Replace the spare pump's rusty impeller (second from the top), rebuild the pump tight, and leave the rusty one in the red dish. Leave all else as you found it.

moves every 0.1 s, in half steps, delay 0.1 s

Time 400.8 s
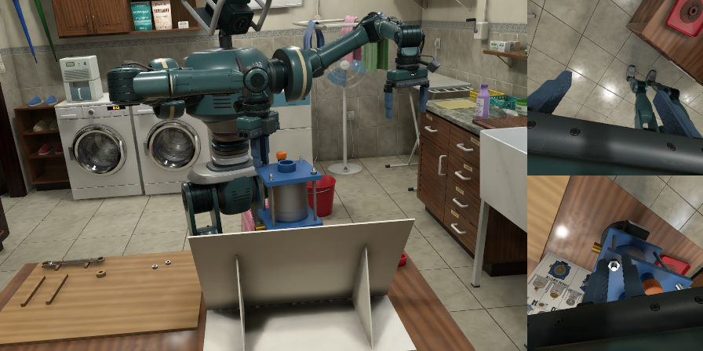C519 R494595537501600500559500581019e420538528 L601579589500600500409499460110e595519664

R500500500500388500500
R500500500500388500500e503502500
R500500500499390501500
R500500500500390500500
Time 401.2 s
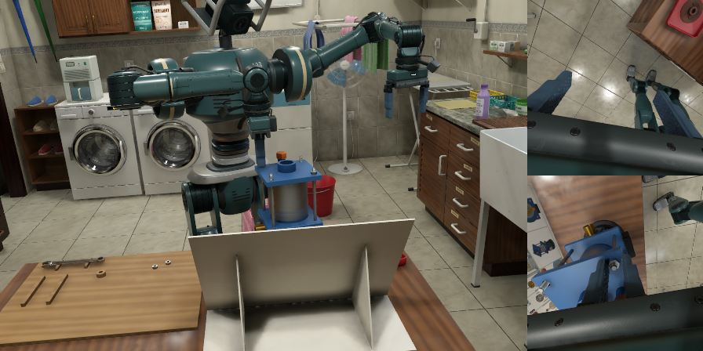C519 R494595537500600500479500598019e420540528 L601579589500600500409499460110e595519664

R500500500500390500500
R499500499500390500500
R500500500500388500500
R500500500500388500500
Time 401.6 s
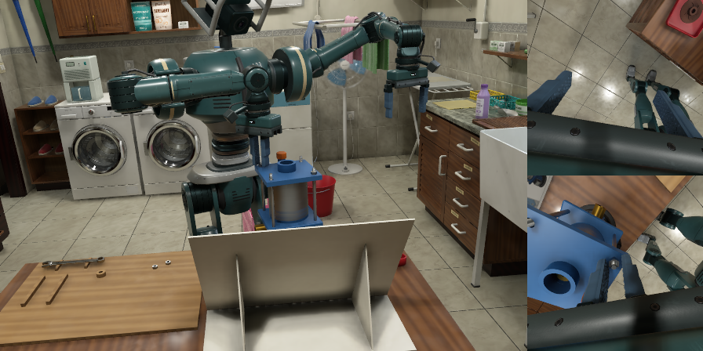C519 R494595537500600500414499550019e420542527 L601579589500600500409499460110e595519664

R500500500500388500500e500500500
R500500500500390500500
R500500500500388500500
R500502500500386500500
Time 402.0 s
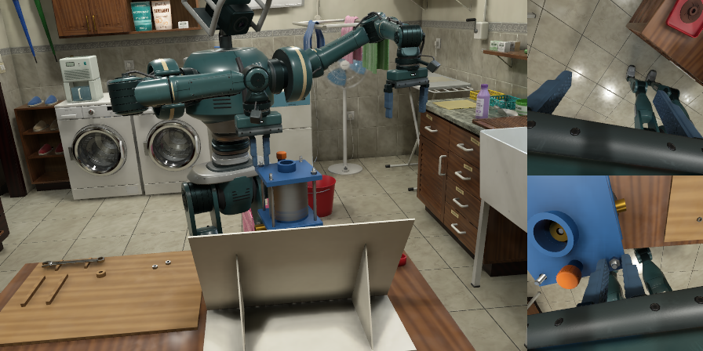C519 R494595537500600500405500469019e420543527 L601579589500600500409499460110e595519664

R500500500500390500500
R500500500500398500500
R500500500500434500500
hold
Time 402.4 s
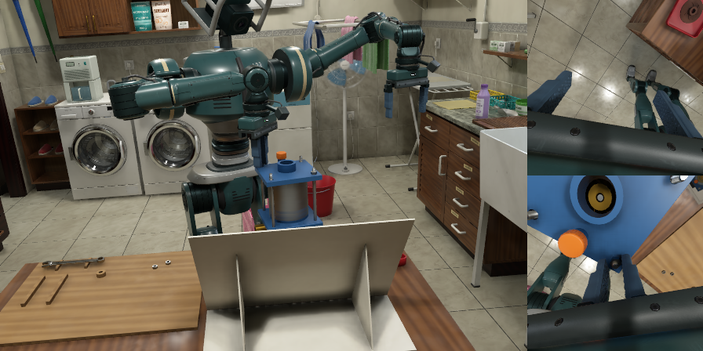C519 R494595537500600500453500412019e420545527 L601579589500600500409499460110e595519664

hold
R500500500500500500500
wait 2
R500500500500524500481
R500500500500552500500e499488501
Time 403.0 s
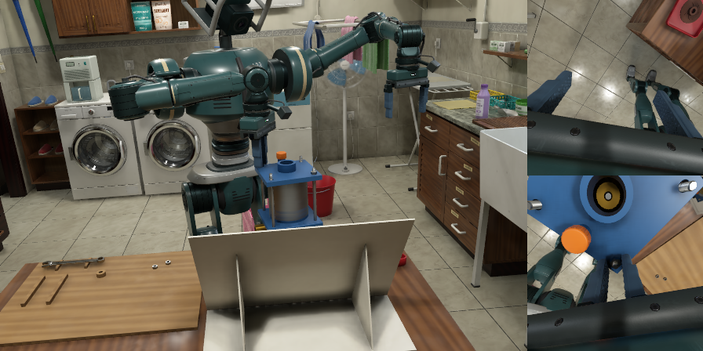C519 R494595537500600500455500411019e420545527 L601579589500600500409499460110e595519664

R500500500500580500500
R501500501500598500500
R500500500500608500500
R500500500500608500500
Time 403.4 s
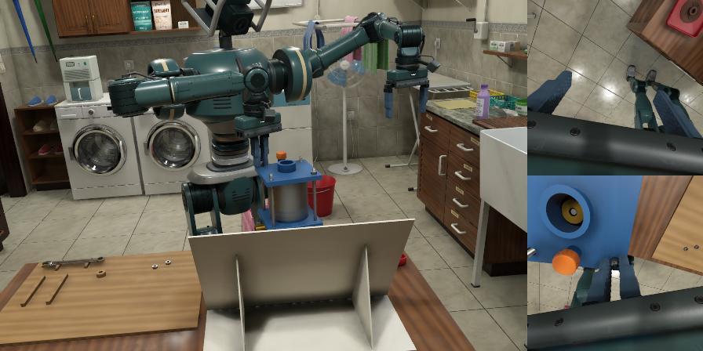C519 R494595537500600500411500454012e420544527 L601579589500600500409499460110e595519664

R500500500500608500500
R500500500500608500500
R500500500500608500500
R500500500500610500500
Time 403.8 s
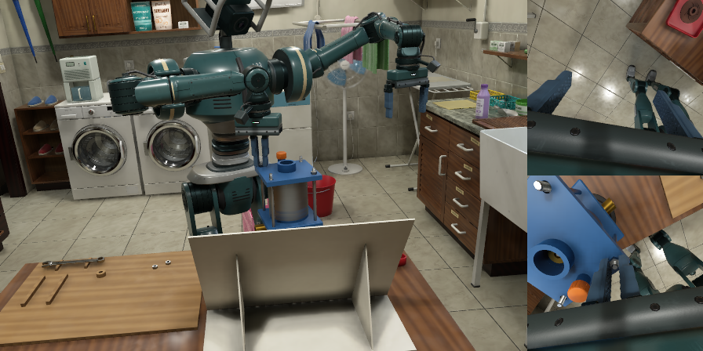C519 R494595537500600500406500534012e420543527 L601579589500600500409499460110e595519664

R499500501500608500500e499488501
R499500501500606500500
R499500501500606500500
R499500501500608500500
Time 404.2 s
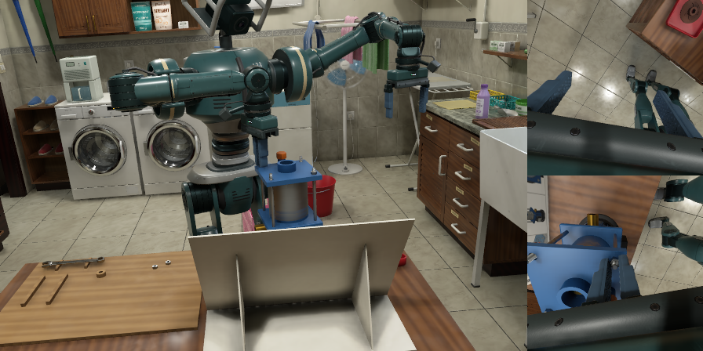C519 R494595537500600500459500591012e420541527 L601579589500600500409500460110e595519664

R497500503501610499500
R497500503501608499500e497484503
R497500503501610501500
R497500503501608501500
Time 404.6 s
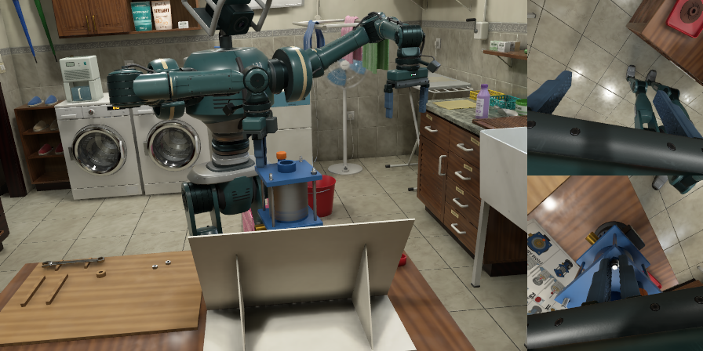C519 R494595537501600500539500592012e420539528 L601579589500600500409499460110e595519664

R499500504501608501500
R499500504501608501500
R499500504503610500500
R499500504501608499500
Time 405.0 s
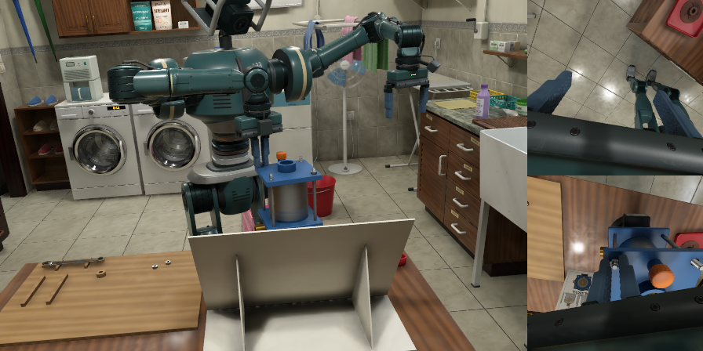C519 R494595536500600499594500535012e420536528 L601579589500600500409500460110e595519664

R500500506501610499500
R500500506503610500500e500486503
R500500506503610500500
R501500504500604500500
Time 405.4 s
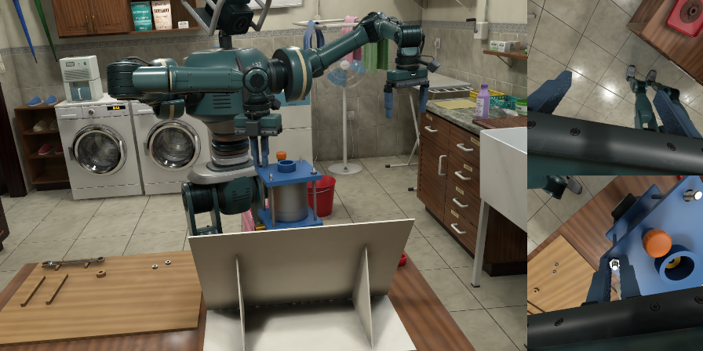C519 R494595537500600500590500457013e420534529 L601579589500600500409500460110e595519664

R500500503500568500500
hold
hold
hold
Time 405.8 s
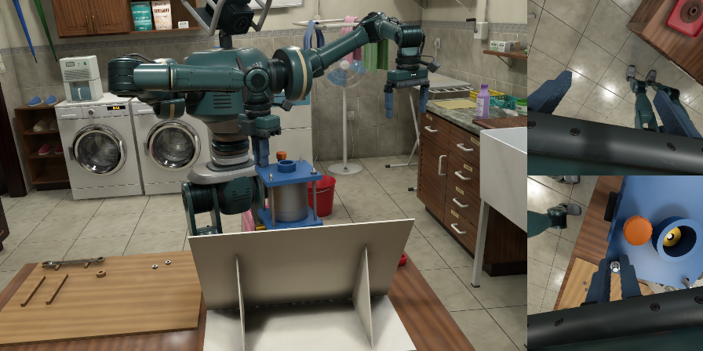C519 R494595537500600500567499426014e420533529 L601579589500600500409499460110e595519664

R497500500501500501510
R497496500501498501500
R499478501500480500500
R497458500500460500500
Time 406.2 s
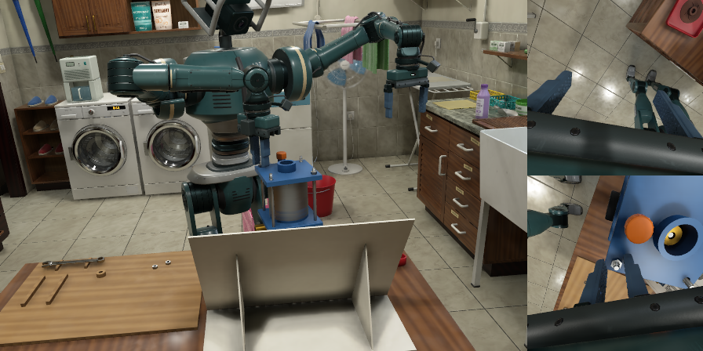C519 R494594537500600500568500427024e420533529 L601579589500600500409500460110e595519664

R476454498500444500500
R451460498500432500500
R424474499499420499500e423498510
R405488500497414500500
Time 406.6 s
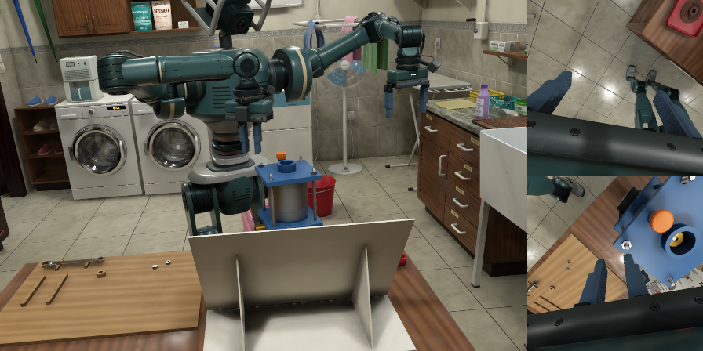C519 R487585537500600500593500464024e414531530 L601579589499600500409499460110e595519664

R400504500499410501500
R404518498500406503500
R411540497500402503500
R424558499501404501500
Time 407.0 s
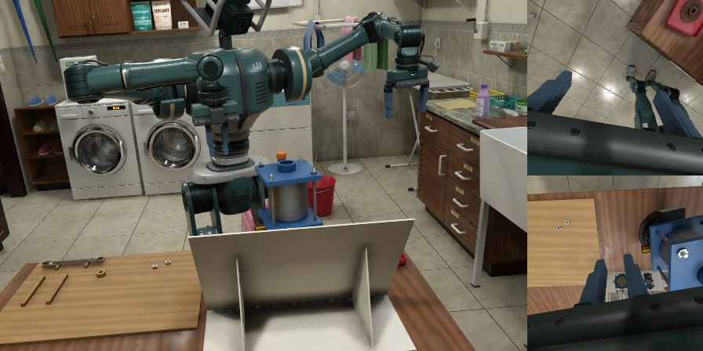C519 R466587537500600499595500532024e393535534 L601579589499600500409499460110e595519664

R435574499501406501500e433542528
R443582499500408500500e443538530
R446588499499408501500e449538530
R449590499499410501500e454536530
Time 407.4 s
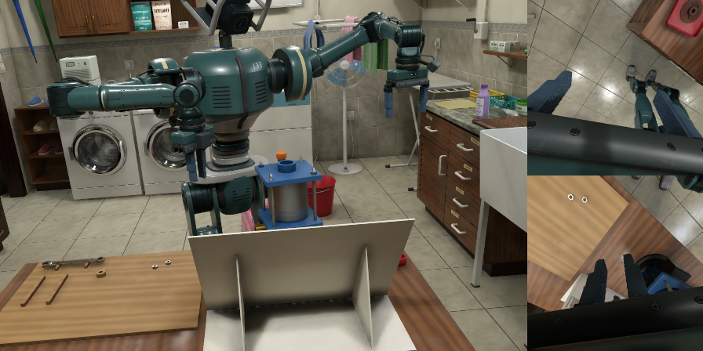C519 R452604537500600500551500586024e378545540 L601579589500600500409499460110e595519664

R451592498500410500500e460534530
R451590498500412500500e460526533
R449590499500412500500
R449590499500412500500
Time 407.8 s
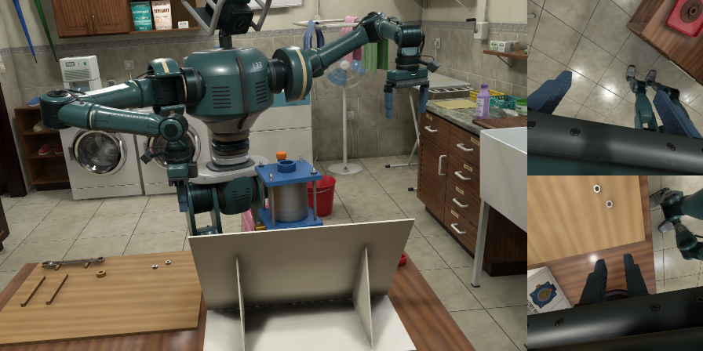C519 R440624537500600500487500599024e369552547 L601579589499600500409499460110e595519664

R451590498500412500500
R451588498499412501500
R456582498499418501500
R466572499500430500500
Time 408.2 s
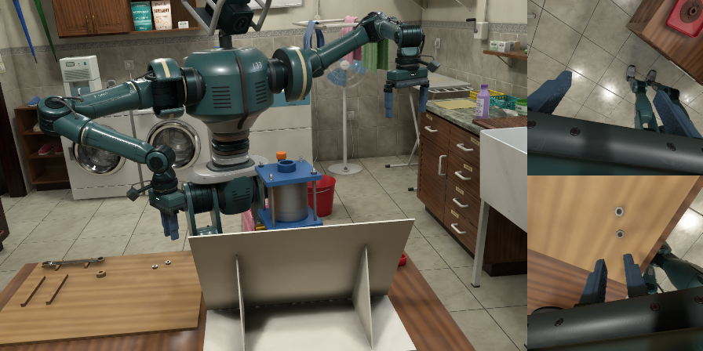C519 R429643537500600500429500570024e364557552 L601579589500600500409499460110e595519664

R482556501500454500500
R494536500500478500500
R500518500500492500500
hold
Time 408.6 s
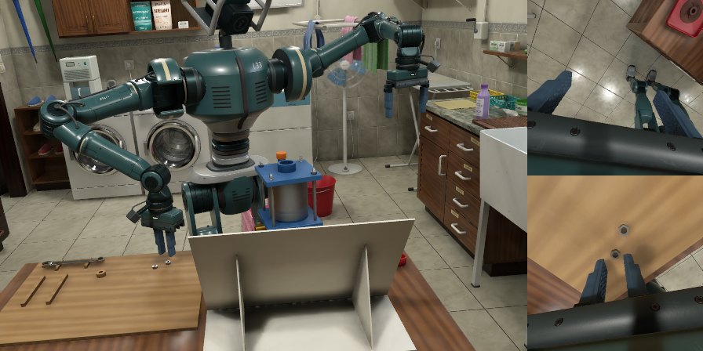C519 R426654537500600500411500546024e364559552 L601579589500600500409499460110e595519664

hold
hold
R501502499499516499500
R500504500499534499500
R497508500500550500500e503500497
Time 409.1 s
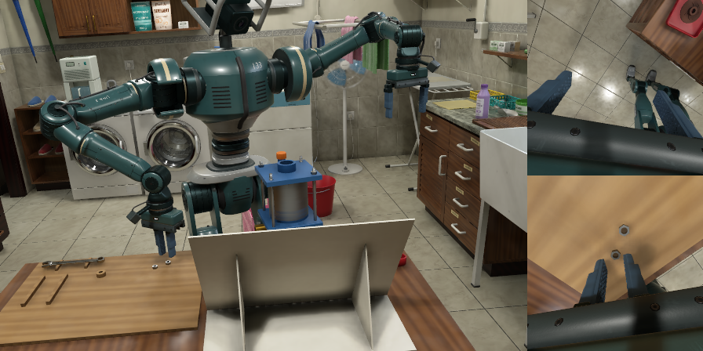C519 R426654537500600500413500550024e364560552 L601579589500600500409499460110e595519664

R499510499500556500500e504502496
R500514500500552500500e504506496
R499518501501538499500e504504496
R500520500500520500500e507506493
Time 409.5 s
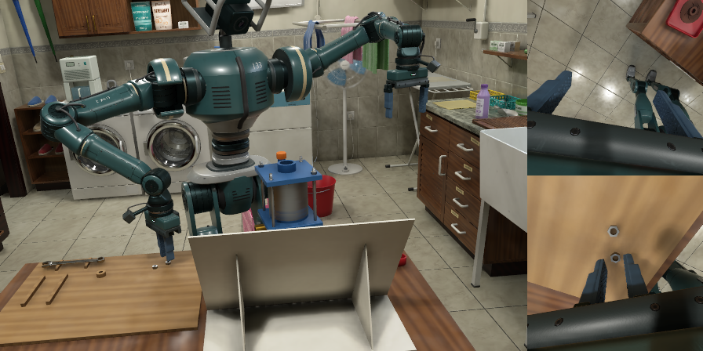C519 R426657537500600500438500579024e365561552 L601579589500600500409499460110e595519664

R501520499500508500500
R500512500
hold
hold
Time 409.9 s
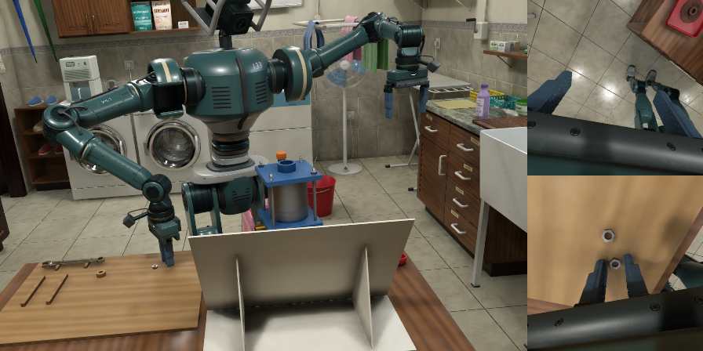C519 R426661537500600500447500585024e366562550 L601579589500600500409499460110e595519664

R500500500500498500476
hold
hold
hold
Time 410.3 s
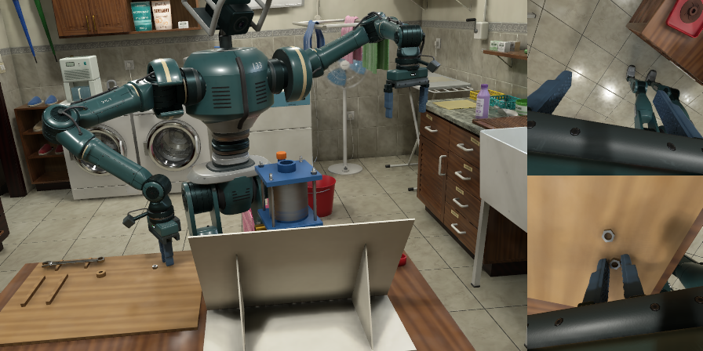C519 R425661537500600500446500584013e366562550 L601579589500600500409499460110e595519664

hold
hold
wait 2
R500476500500494500500
R504450499500486500500
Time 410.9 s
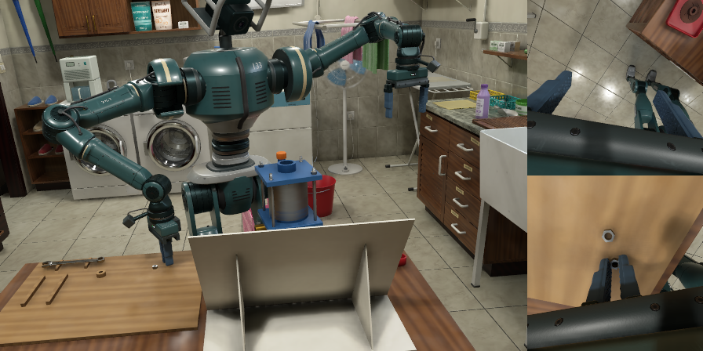C519 R425660537500600500445500584012e366562550 L601579589500600500409500460110e595519664

R519428493500478500500
R533414491500472500500
R543406487500470500500
R547408485500470500500
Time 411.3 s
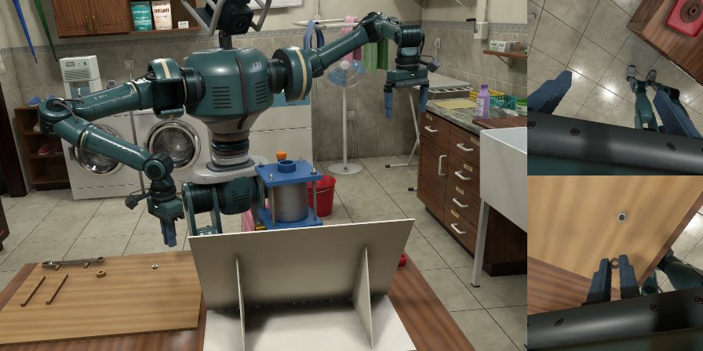C519 R431644535501600500432501573012e364558552 L601579589500600500409500460110e595519664

R548408484501468501500
R548408484501468501500e529470469
R548408484500470500500e532466469 Le499496499
R548410484500470500500
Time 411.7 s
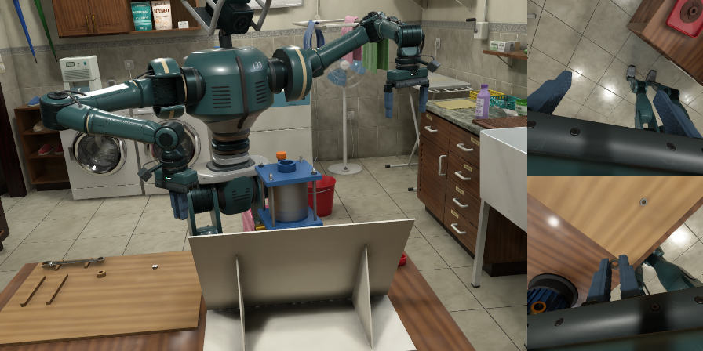C519 R441623531500600500417500555012e369553547 L601579589500600500409500460110e595519664

R547408485500470500500
R548408484500470500500
R548410484500470500500
R551412481500468500500
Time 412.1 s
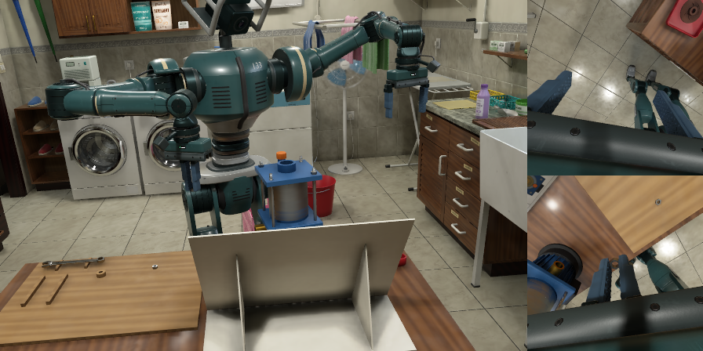C519 R452603528500600500406500535012e376546541 L601579589500600500409500460110e595519664

R561418480500466500500e561458471
R571430476500466500500
R583450473500466500500
R593470469500466500500
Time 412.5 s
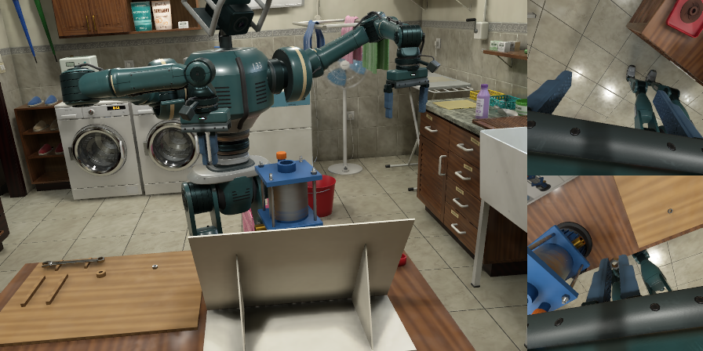C519 R466586523500600500400500510012e390537535 L601579589500600500409500460110e595519664

R598490466500468500500
R598502466499470499500
R595508466499470499500
R587510469499474499500
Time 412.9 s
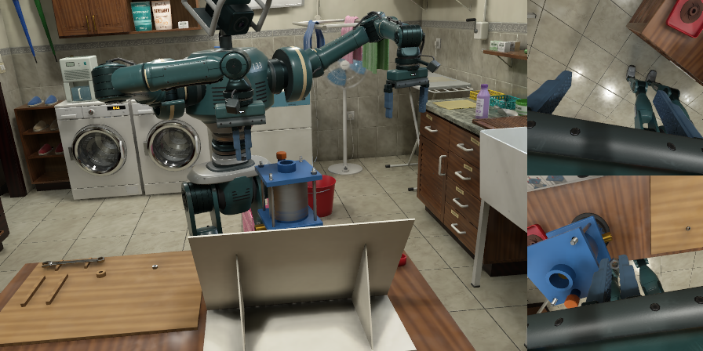C519 R487584515500600501401500485012e411535529 L601579589500600500409500460110e595519664

R566512476499480499500
R541514485499486499500
R517510492499492499500
hold
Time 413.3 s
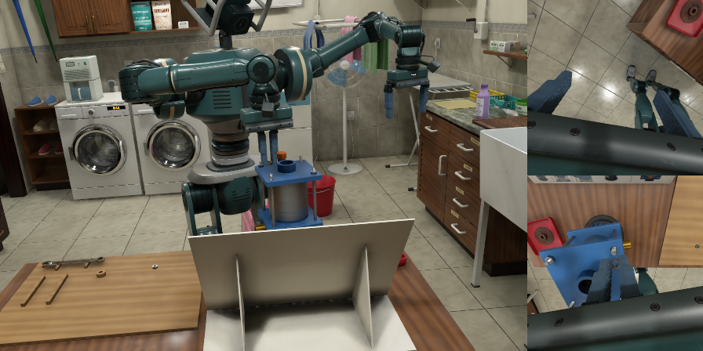C519 R500586511500600500404500472012e427537528 L601579589500600500409500460110e595519664

hold
R500500500
R500502500
R500514500
R499526499
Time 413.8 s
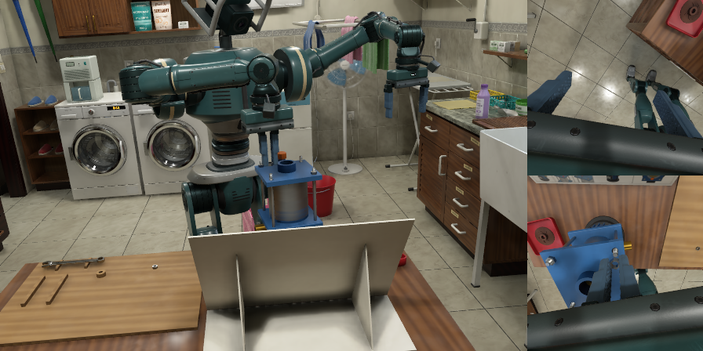C519 R500587511500600500404500471012e427537528 L601579589500600500409499460110e595519664

R499526499
R499518499
R501512499
R500514500
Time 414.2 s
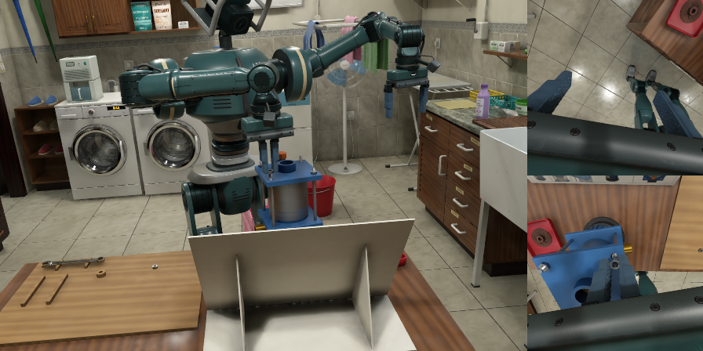C519 R499591511500600500404500471012e426539528 L601579589500600500409499460110e595519664

R500516500
R500514500
R500508500
hold
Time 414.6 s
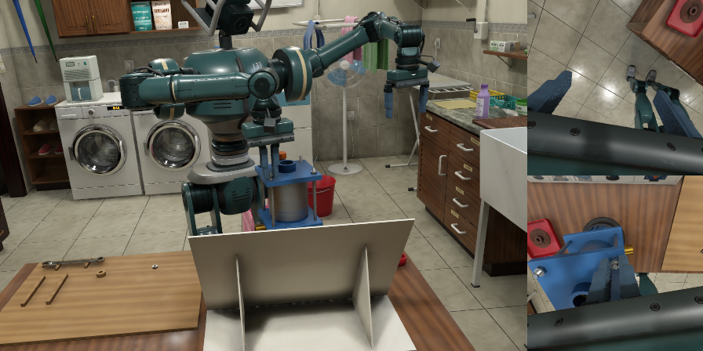C519 R500594511500600500404501471012e426541528 L601579589500600500409499460110e595519664

hold
R500504500500524500500e503494500
R500504500500552500500
R500504500501580501500
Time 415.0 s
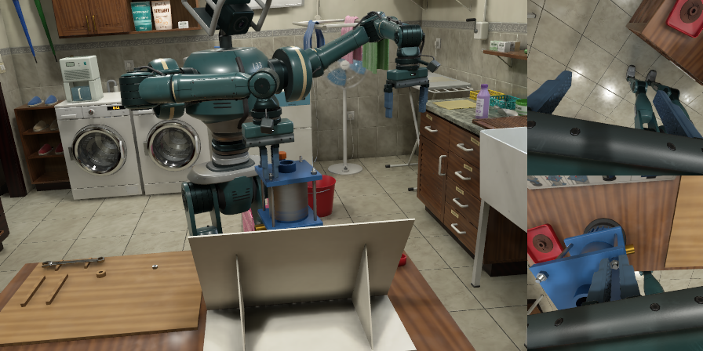C519 R500594511500600500401500483012e426540528 L601579589500600500409500460110e595519664

R500504500501600501500
R500504500501608501500
R500504500501612501500
R500504500501612501500e500486503
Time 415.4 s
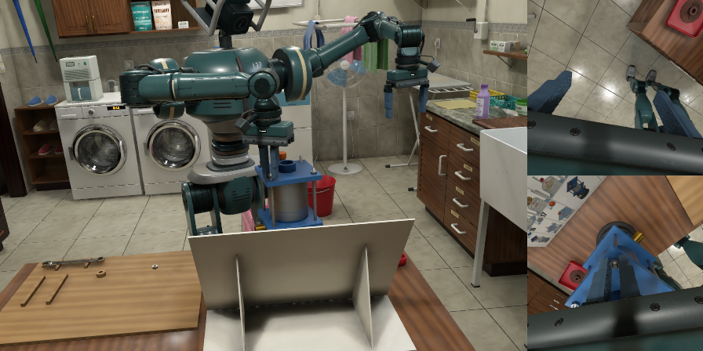C519 R500594511500600500415500553012e427539528 L601579589500600500409500460110e595519664

R500504500501612501500
R500504500501612501500
R500504500501610501500
R500504500501612501500
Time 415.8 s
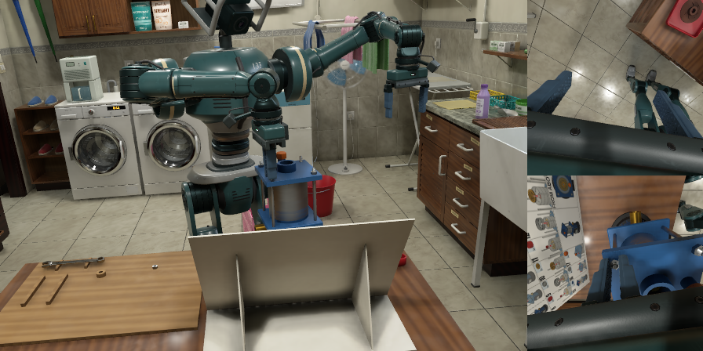C519 R500594511500600500482500598012e427537528 L601579589500600500409499460110e595519664

R500504500501612501500
R500504500501610501500
R500504500501610501500
R500504500501612501500e503488503
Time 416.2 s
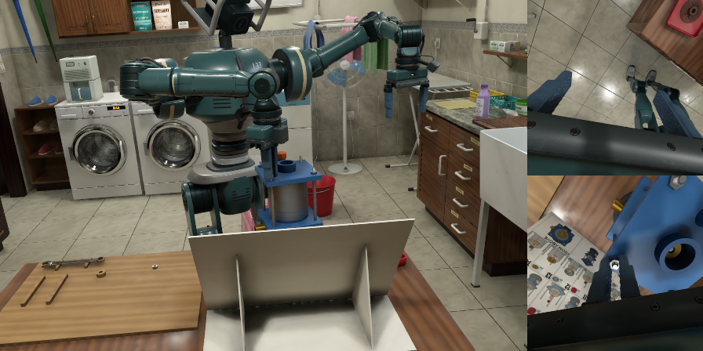C519 R500594511500600500560500580012e427535529 L601579589500600500409499460110e595519664

R500504500501610501500
R500504500501612501500
R500504500501610501500
R500504500501612501500
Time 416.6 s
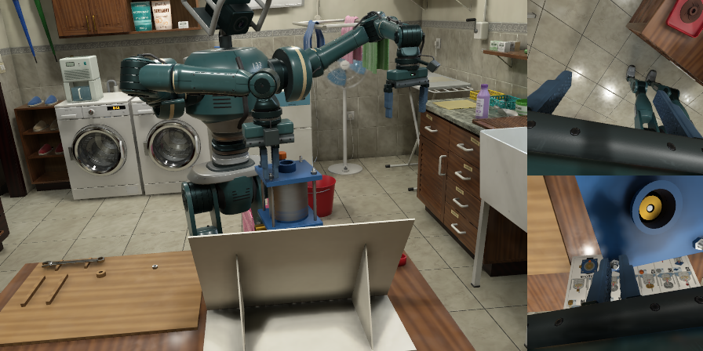C519 R499594510500600500600500510012e427533529 L601579589500600500409500460110e595519664

R500504500501612501500e503482506
R501504501501610501500
R501504501501610501500
R501504501501612501500
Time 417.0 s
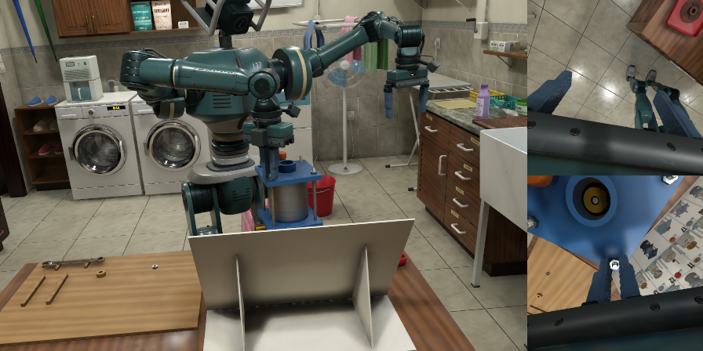C519 R499594510500600500574500433012e428530530 L601579589500600500409500460110e595519664

R501504501501604501500
R501504501500564500500
R501504501500522500500
hold
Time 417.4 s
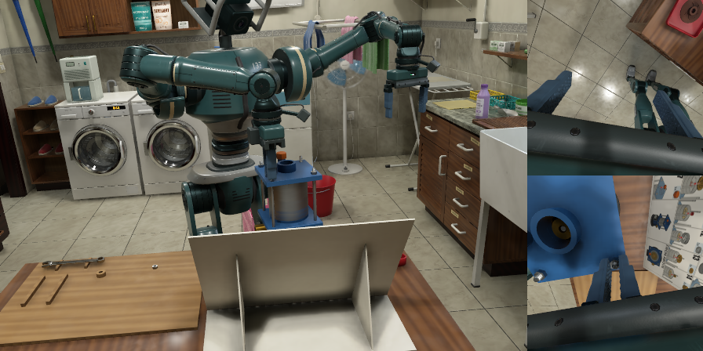C519 R499594510500600499524499403012e428527531 L601579589500600500409500460110e595519664

hold
R500500500500500500500
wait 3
R500502500500474500510
R501502501500448500507
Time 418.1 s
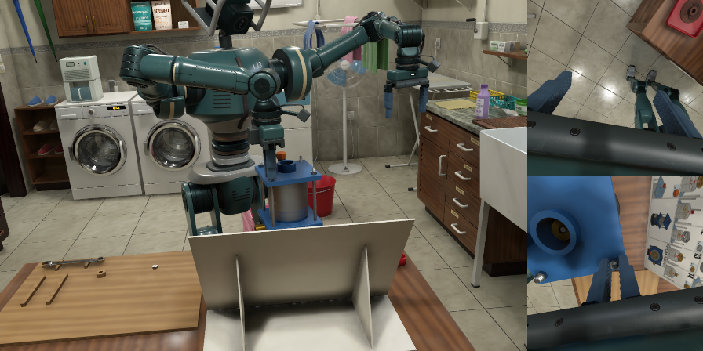C519 R499594510500600499525500403012e428527531 L601579589500600500409499460110e595519664

R501504501500420500500
R500502500500400500500
R499500499500392500500
R499498499500390500500
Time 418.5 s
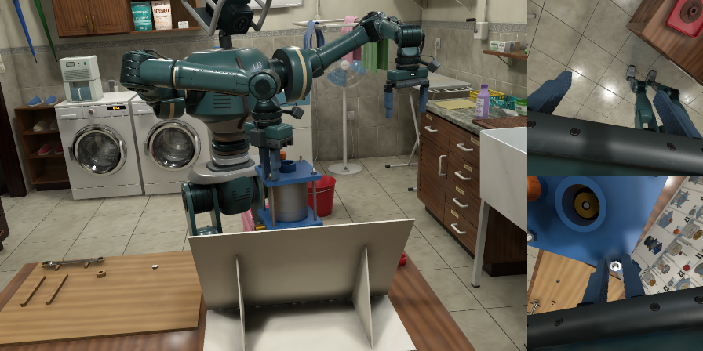C519 R500595511500600500579500438019e428530530 L601579589500600500409499460110e595519664

R500498500500390500500
R500500500499388499500
R500502500499390499500
R500500500500390500500e499506499
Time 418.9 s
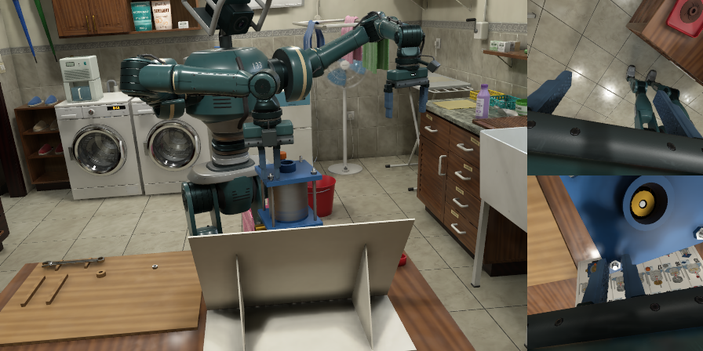C519 R499595511500600500599500516019e427533529 L601579589500600500409499460110e595519664

R500500500500388500500
R500500500500388500500
R500500500500390500500
R499500499500388500500
